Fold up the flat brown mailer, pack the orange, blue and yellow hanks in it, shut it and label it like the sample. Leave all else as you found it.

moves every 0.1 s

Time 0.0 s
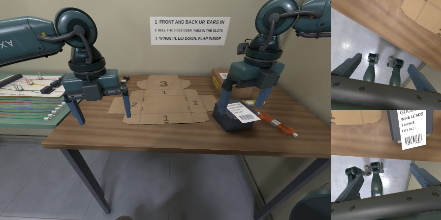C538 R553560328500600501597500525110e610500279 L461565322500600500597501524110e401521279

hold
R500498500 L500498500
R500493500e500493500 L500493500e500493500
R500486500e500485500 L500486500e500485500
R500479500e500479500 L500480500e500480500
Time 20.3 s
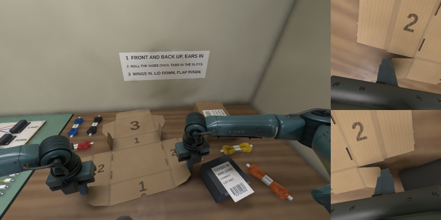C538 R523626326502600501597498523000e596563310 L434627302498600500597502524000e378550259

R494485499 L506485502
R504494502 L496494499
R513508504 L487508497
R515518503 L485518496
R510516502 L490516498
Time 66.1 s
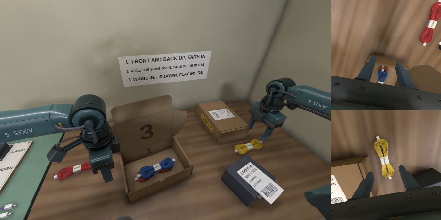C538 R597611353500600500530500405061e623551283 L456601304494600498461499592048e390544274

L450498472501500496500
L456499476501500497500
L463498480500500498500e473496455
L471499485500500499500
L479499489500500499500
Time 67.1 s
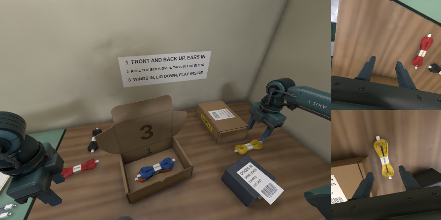C538 R597611353500600500530500405061e623551283 L431600290500600500461500592048e371544245

R500509500500499500500
R501519501
R502527501500498500500
R502531501500498500493
R502533501
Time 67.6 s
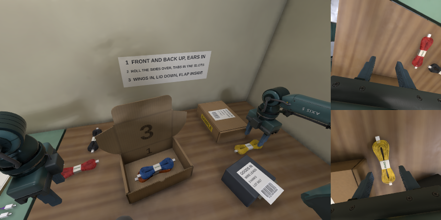C538 R597621354500600500532500405059e622553284 L431600291500600500461500592048e371544245

R501531501500500500491
R501526500
R500519500500500500466
R500510500
R500503500
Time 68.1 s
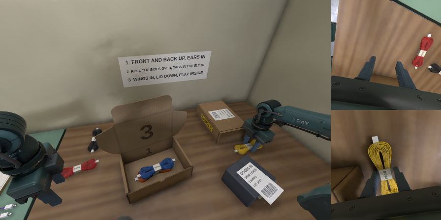C538 R597633354500600499532500405032e620557286 L431600291500600500461500592048e371544245

hold
hold
hold
R500499500
R500492500
R500483500
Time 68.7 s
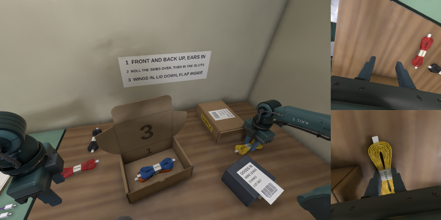C538 R597632354500600500532500405026e620556285 L431600290500600500461500592048e371544245

R499472500
R499467499
R499476499
hold
hold
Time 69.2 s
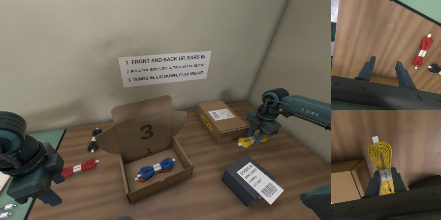C538 R597621354500600500532500405026e622553284 L431600291500600500461500592048e371544245

hold
R498488499
R495475498
R488464497
R478461494500499500500
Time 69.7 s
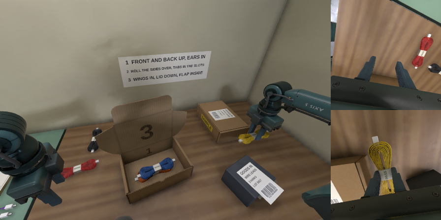C538 R595612353500600500532500405026e623551283 L431600291500600500461500592048e371544245

R463469489500498500500e498494505
R449480485500497500500e494497511
R441490482500497500500
R439496482500497500500
R438499482499497500500
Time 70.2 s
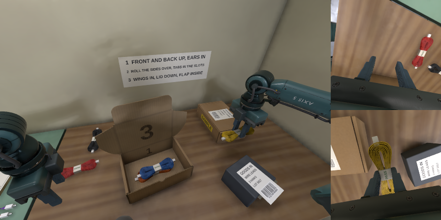C538 R569602345501600501537500407026e619551289 L431600291500600500461500592048e371544245

R438499482499497501500
R439500483500498501500
R439500483
R438501483e462508533
R438501484500500500500
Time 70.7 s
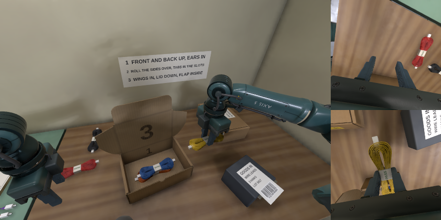C538 R536602335500600500539500408026e604557305 L431600291500600500461500592048e371544245

R438501484
R439501484
R439502484
R440505485
R447518486
